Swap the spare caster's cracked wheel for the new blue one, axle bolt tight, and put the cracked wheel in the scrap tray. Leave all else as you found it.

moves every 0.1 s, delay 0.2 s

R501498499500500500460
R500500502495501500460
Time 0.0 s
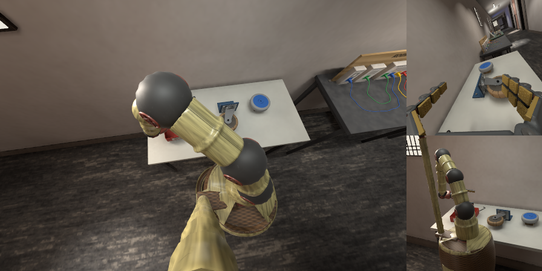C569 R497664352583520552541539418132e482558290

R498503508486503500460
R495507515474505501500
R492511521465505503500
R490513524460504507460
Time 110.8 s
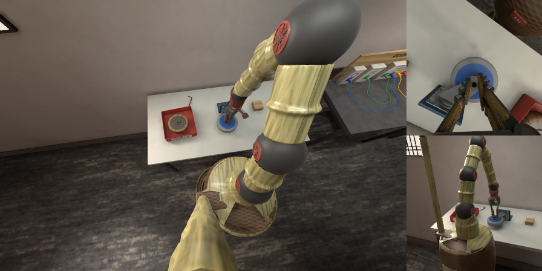C569 R543701354500600500428500431018e545538307

R508499499
R500499508
R490499515
R483498521
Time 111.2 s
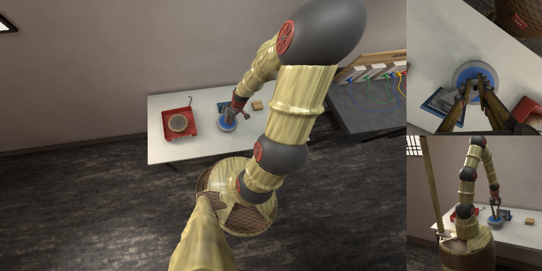C569 R545701353500600500428500431018e546538307

R482498521
R486500510
R493499501
R502498492
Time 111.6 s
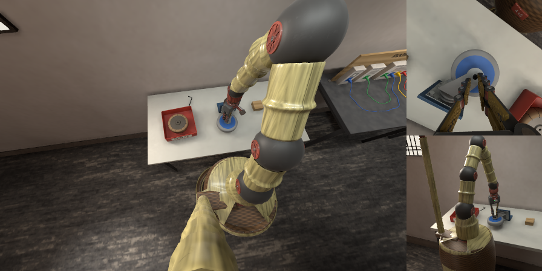C569 R539701360500600499428500431019e543540310

R508498489501499501500
R510498489501491500500
R509499491500480500500
R505499495500466500500
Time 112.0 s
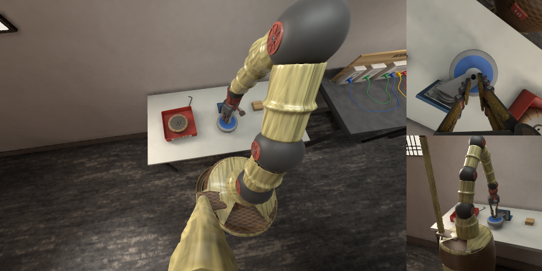C569 R540701357500600500429500430018e543539309

R502499498500457500500
R501499499500452500500
R500499499500451500500
R501498499500450500500
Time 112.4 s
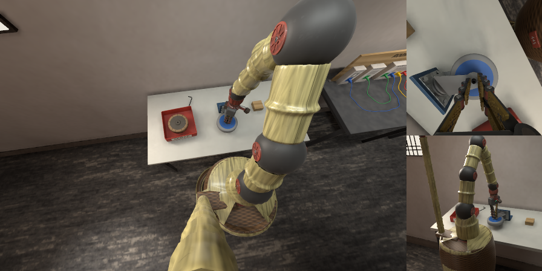C569 R541701356500600500470500405018e544539308

R501498499500450500500
R501498499500451500500
R501499499500453500500
R501499499500460500500
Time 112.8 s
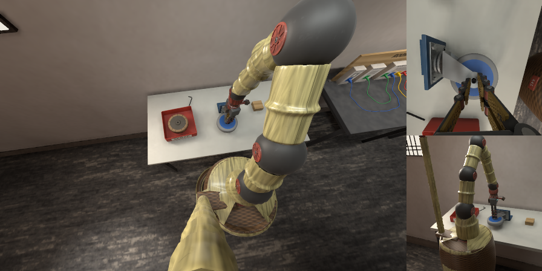C569 R541701356500600500538500407018e544539308

R501499499500470500500
R501498499500484500500
R501498499500494500500
hold
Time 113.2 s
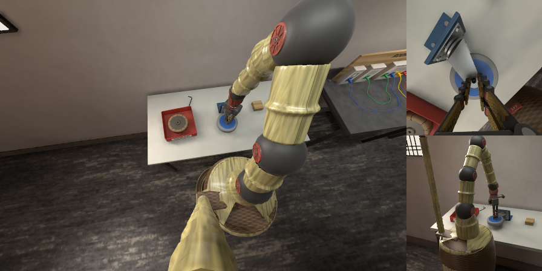C569 R541701356500600500578500437018e544539308

hold
R501499500501500500482
hold
hold
hold
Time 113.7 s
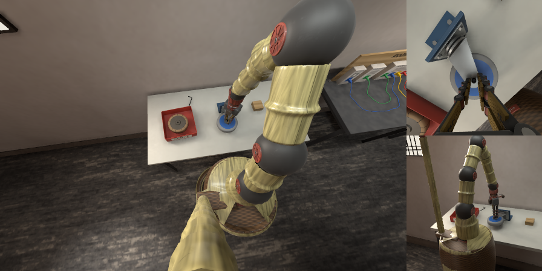C569 R541701356500600500579500439018e544539307

hold
hold
R501498498
hold
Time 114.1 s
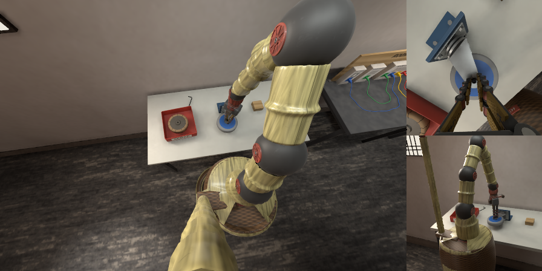C569 R541701356500600501579500439012e544539307

hold
hold
R501498498499502500500
R501498498499509500500
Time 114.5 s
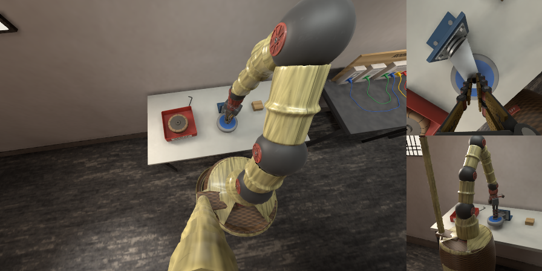C569 R541701356500600501579500439010e544539307

R501498498500519501500
R501498497500531501500
R501498497500541500500
R501498497499546500500
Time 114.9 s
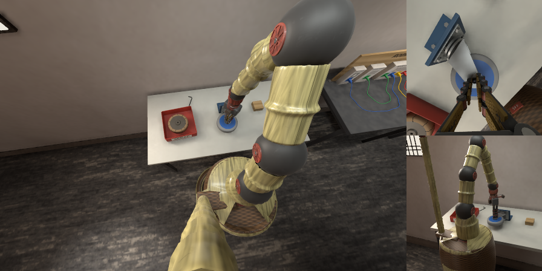C569 R541701356500600500571500430010e544539307

R501498497499547500500
R501498497500547501500
R501498497500547500500
R501498497500547500500
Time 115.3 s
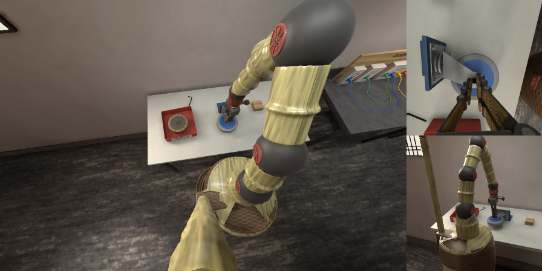C569 R541701356500600500520500402010e544539307

R501498497499547501500
R501498497499548501500
R500498497500548501500
R500498497500547500500
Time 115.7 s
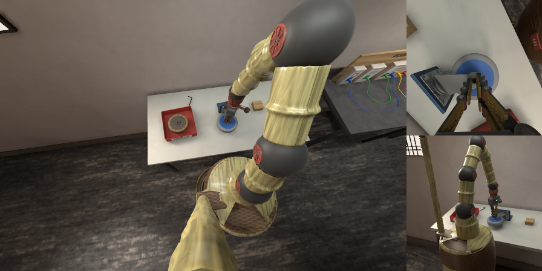C569 R541701356500600500457501410010e544539307

R500498497500547500500
R500498497499547500500
R500498497499547501500
R500498497500547501500
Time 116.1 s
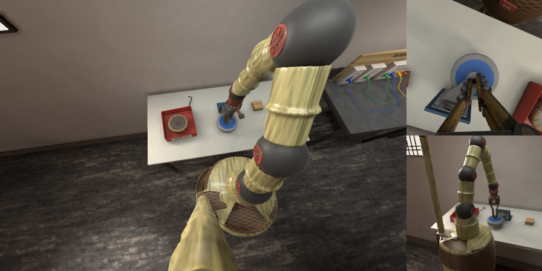C569 R541701356500600500411501454010e544539306

R500498497500547500500
R499498498500547500500
R499498498500547500500
R499498498500548501500
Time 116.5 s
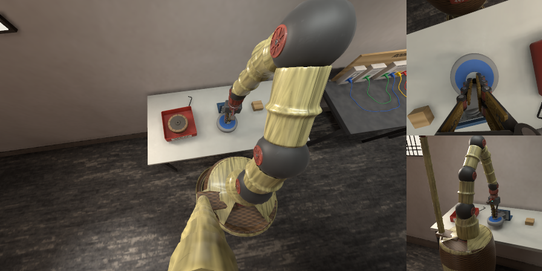C569 R541701356500600500401500517010e544539306

R500498498500548501500
R500498498500547501500
R500498498500547500500
R500498499500547500500e499500506
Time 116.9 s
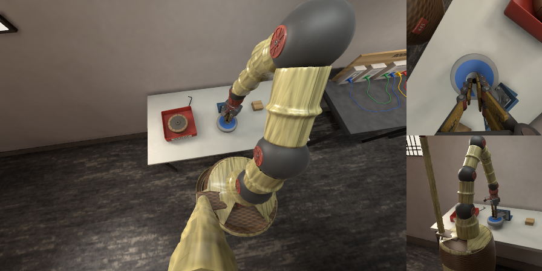C569 R541701356500600500432500573010e544539306

R500498499500547500500
R501499499500493500500
hold
hold
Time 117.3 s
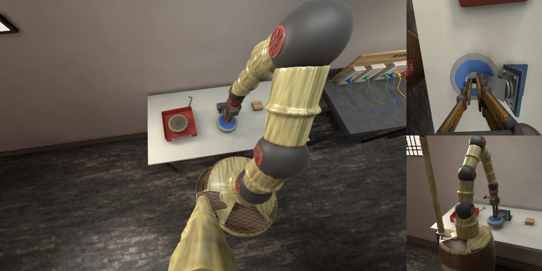C569 R541702356500600500489500599009e544540307

hold
hold
R501499499500500500510
R501498499500500500509
hold
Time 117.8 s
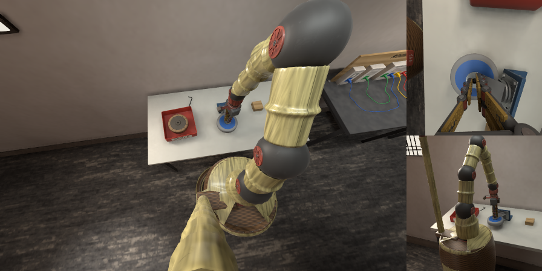C569 R541702356501600500467500594009e544540307

hold
R501499499
hold
hold
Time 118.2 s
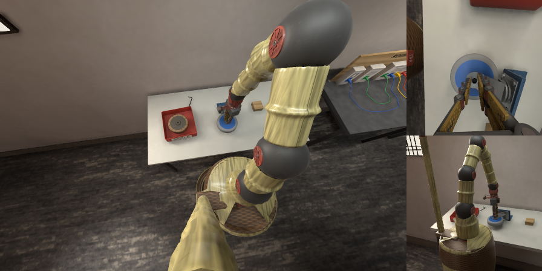C569 R541702356501600500467500594018e544540307

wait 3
R501496499
R499484500501497500500
R496471502502492501500
R488462508506476500500
R479464514510460500500
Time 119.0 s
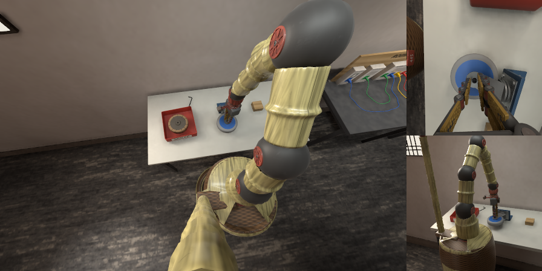C569 R541700356501600500466500594018e544539305

R473474520513451498500
R472485520514449496500
R472491521514449494500
R472492520514449493500
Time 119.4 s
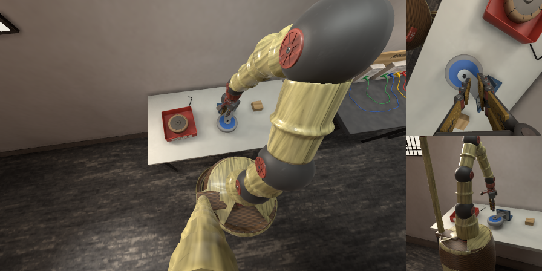C569 R534687362499599512427491568018e542533294

R471493520514449491500
R470494520514448489500
R469496520513448487500
R469498521512448485500
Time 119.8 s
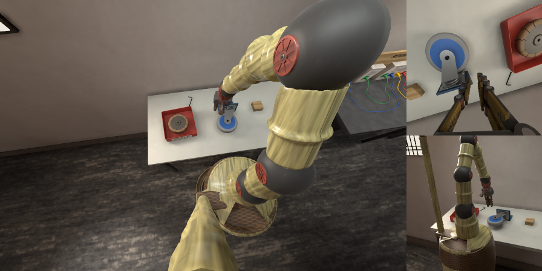C569 R522685370494596529400493502018e539532291

R468501521510447484500
R468502521507447482500
R468505521505448481500
R468506521503448481500
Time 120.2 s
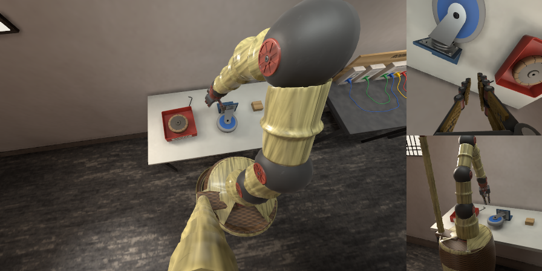C569 R509684379489592537426517435018e535535295

R469510519499448482500
R470511519497449482500
R471513518495449483500
R471513519493449484500
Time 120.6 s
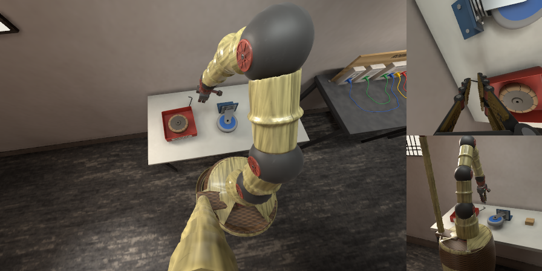C569 R496688388488594531493531405018e528540304

R471515519492449486500
R472519518491450488500
R474528516491453491500
R478536514492459494500
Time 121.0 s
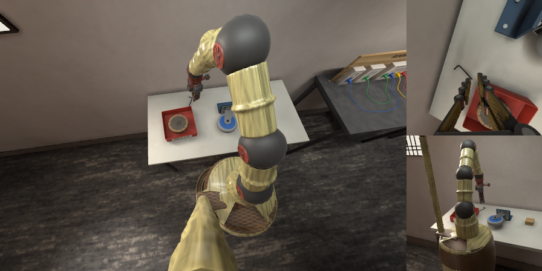C569 R484694395494599515563515424018e519551317

R485540509495471496500
R492539505497484498500
R498530501500493500500
R501520499501498501500
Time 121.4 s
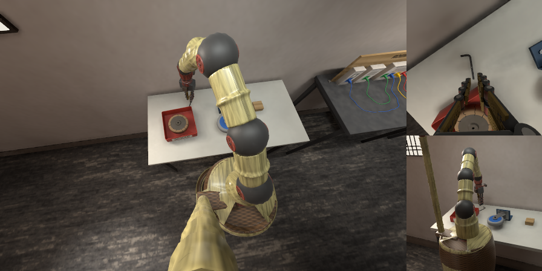C569 R475708401500600500595500469018e510567330

R502508499
hold
hold
hold
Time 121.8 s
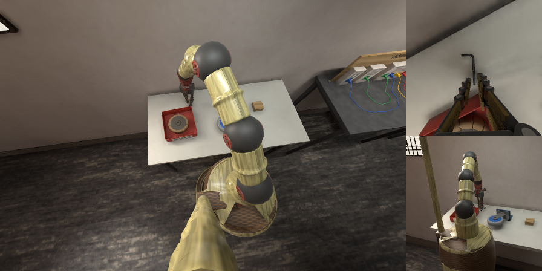C569 R475718401501600500597499474018e507574334

hold
R501501499
R501503499
R501505499
R501504500
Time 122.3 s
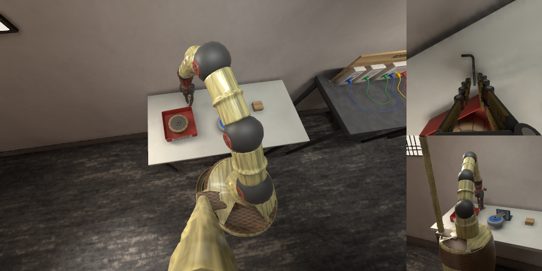C569 R474718402500600500597500474018e507574334

R502504499
R502504499
R501504499
R501504499
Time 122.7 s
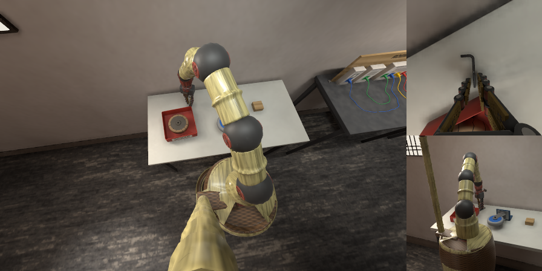C569 R475721402500600500597500474018e507576335

R501504499
R501504499
R501504499
R501498499
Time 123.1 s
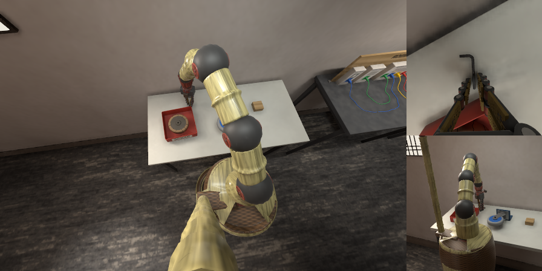C569 R475723402500600500597500474018e507578335

hold
hold
hold
hold
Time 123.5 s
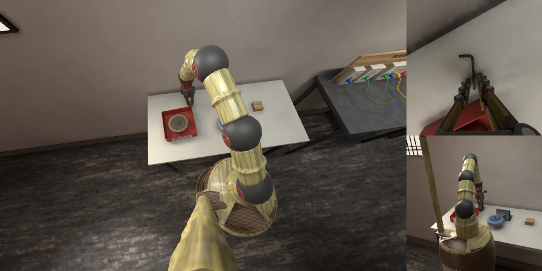C569 R475724402500600500597500474018e506578336

hold
R500500499500500500482
R500502499
R501503499
hold
R501504499
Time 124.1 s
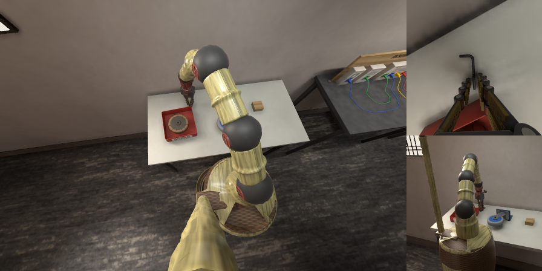C569 R474724402500600500597500474018e506578336

hold
hold
hold
hold
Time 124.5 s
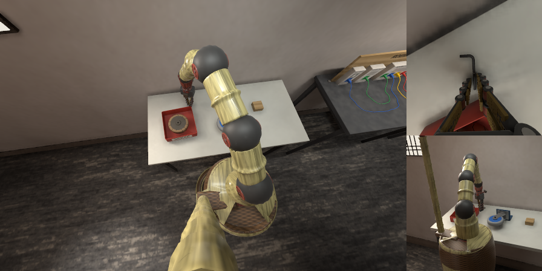C569 R474724403500600500597500474011e506579337

R502488499
R502472500
R501450503
R502437501
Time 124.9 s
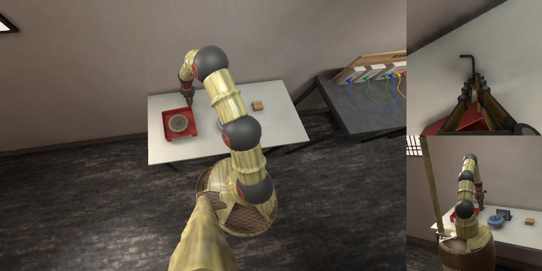C569 R475723402500600499597499474006e507578336

R504431500499498499500
R509434496497495497500
R521443486493489492500
R534455474489483485500
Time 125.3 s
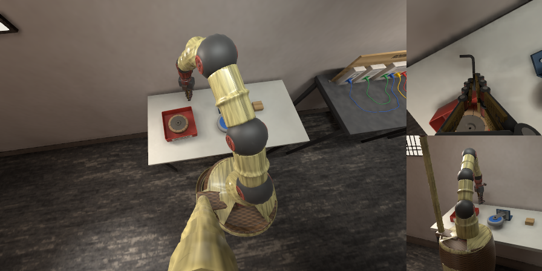C569 R475701403500600500597500475006e510565328

R545471464488478479500
R551483458488475475500
R553491456490474472500
R553492456493475470500
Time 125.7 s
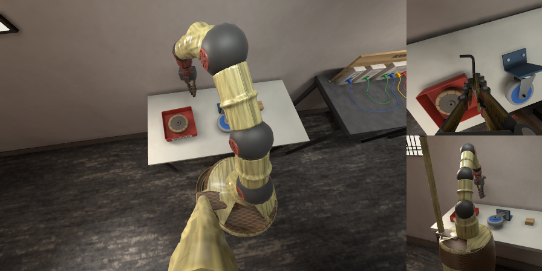C569 R486683395518598491598482497006e513556322

R552493457497476469500
R551492458500476470500
R549492460503477470500
R548492462506478471500
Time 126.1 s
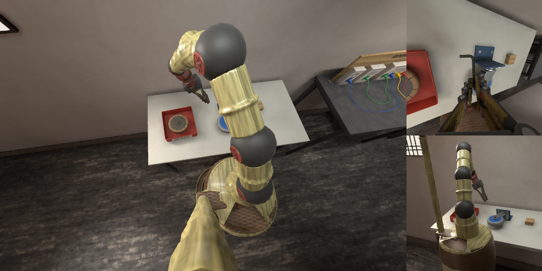C569 R507680378556583495580448531006e509552314

R547493463509479472500
R546493463511479474500
R544493463513479475500
R543494464515479476500
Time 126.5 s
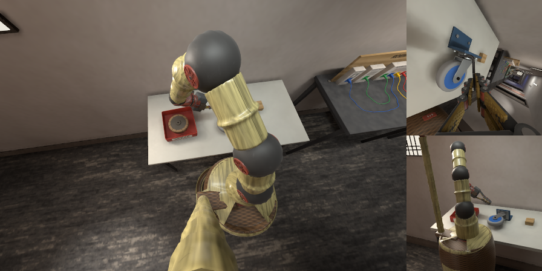C569 R526678363581555522541421545006e505550305

R542498465517479478500
R539503467518480481500
R529516475514485486500
R518527484509491492500
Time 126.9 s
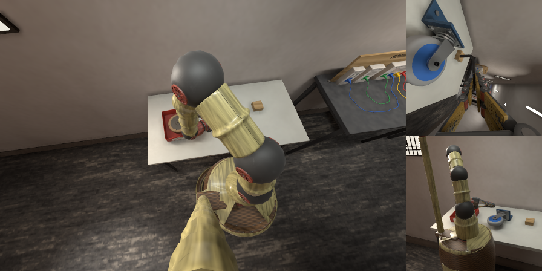C569 R543676350582520553501406533006e497559302

R509527493
R504519496
R502508498
R502502498
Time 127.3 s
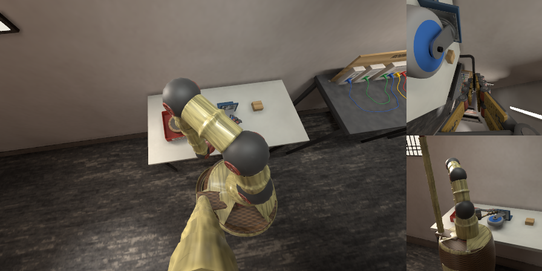C569 R551684342574500567483403518006e486582309

R502499499500500500500
R501499499
hold
hold
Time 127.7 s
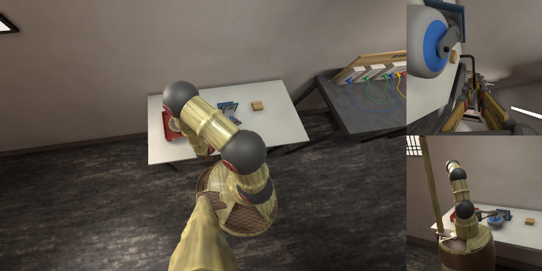C569 R552687342574500567484403518006e485585310

R500501499
R499503500
R497506500
R496507501
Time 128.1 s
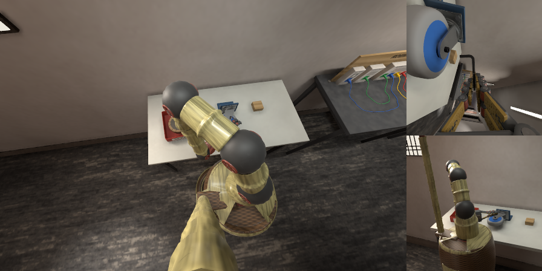C569 R552687342574500567484403518006e484585310

R497508500
R498508500
R500506499500499501500
R501504499
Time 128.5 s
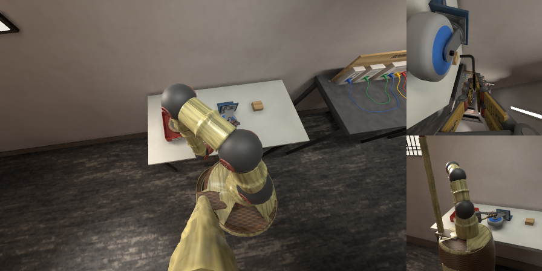C569 R550690343575500567484403518006e483588310

hold
hold
hold
R501500499
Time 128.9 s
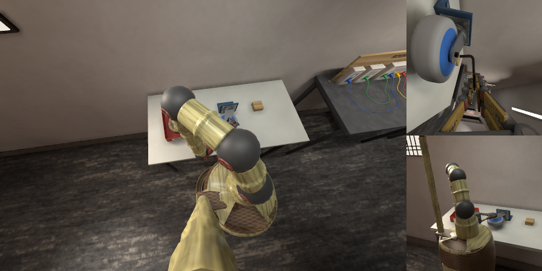C569 R550693343574501567484403518006e482591311

R501501499501500499500
R501502499
hold
R501500500
R501499499
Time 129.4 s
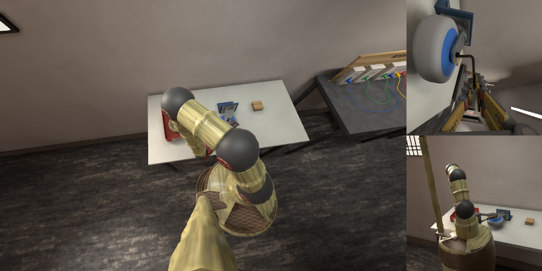C569 R550694343574499567483403517006e481592311

hold
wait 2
R500499500
R500500500
R500500500
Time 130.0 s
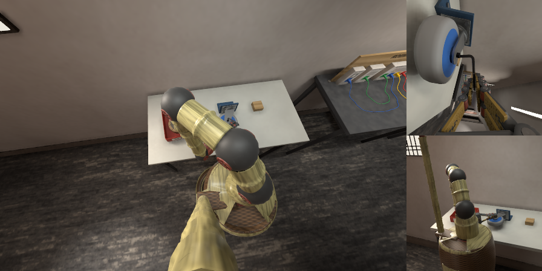C569 R550694343574499567483403517006e481593311

R500500500500500501500
R501502499503500503500
R502504498506500506500
R503505497509500508500
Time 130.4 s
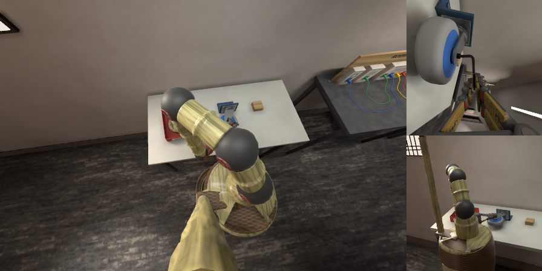C569 R549694343574499567484403517006e481593312

R503506496509500509500
R503506497509500509500
R503505497507500508500
R502502498504500505500
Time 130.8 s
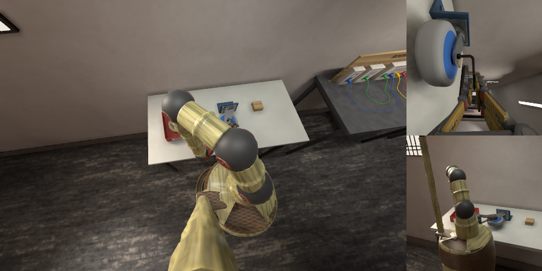C569 R550697342574499567494400505006e481596312

R501500499502500502500
hold
hold
R501498499501500500510
